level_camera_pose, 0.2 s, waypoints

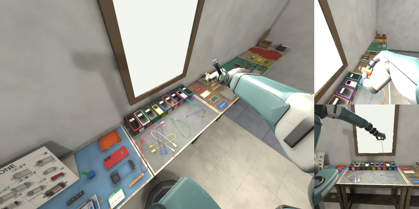R 290 365 509, -41 71 57, 81 -1 59, 0, tips 19 36 106, 19 55 107, 7 45 63. Base. Head 52 50. Camera 825, 0 77 64, 100 0 0
R572591377459571557581499559000t500500500i500500500m500500500 B500500500 E500500

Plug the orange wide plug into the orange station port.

R573591377459571557581499559000t500507497i501494497m500499500 B467500500
